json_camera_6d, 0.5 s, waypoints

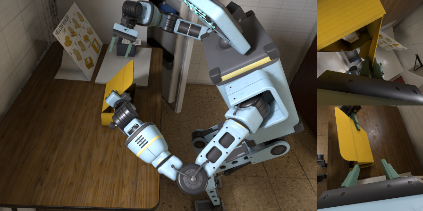R -184 -242 1178, -31 95 8, -92 -28 -26, 64. L -175 -46 1082, -28 -42 87, -70 -53 -48, 8. Base. Camera 1577, 8 -75 -65
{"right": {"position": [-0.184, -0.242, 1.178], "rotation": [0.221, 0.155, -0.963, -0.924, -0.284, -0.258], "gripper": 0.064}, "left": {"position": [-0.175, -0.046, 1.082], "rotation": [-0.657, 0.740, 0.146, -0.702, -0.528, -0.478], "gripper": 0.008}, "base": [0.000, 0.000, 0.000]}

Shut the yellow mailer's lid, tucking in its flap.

{"right": {"position": [-0.148, -0.176, 1.093], "rotation": [0.199, 0.358, -0.912, -0.879, -0.346, -0.327], "gripper": 0.064}, "left": {"position": [-0.169, -0.040, 1.087], "rotation": [-0.700, 0.705, 0.115, -0.651, -0.564, -0.508], "gripper": 0.000}, "base": [0.000, 0.000, 0.000]}
